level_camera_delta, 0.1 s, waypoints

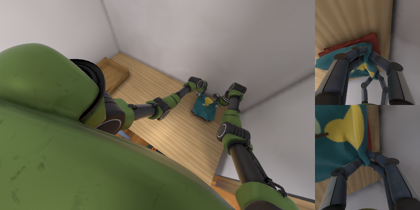R 504 796 427, 16 91 38, 54 -41 74, 0, tips 0 -12 144, 12 6 146, -12 2 146. L 384 796 505, 30 95 -8, 79 -20 58, 1, tips 0 11 144, 12 -8 146, -12 -8 146. Base. Camera 895, 0 89 45, 100 0 0

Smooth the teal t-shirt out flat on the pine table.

R502507503502499497500t500520489i500482490m500483491 L502507505507498497499t500480490i500517492m500516492 B500499500
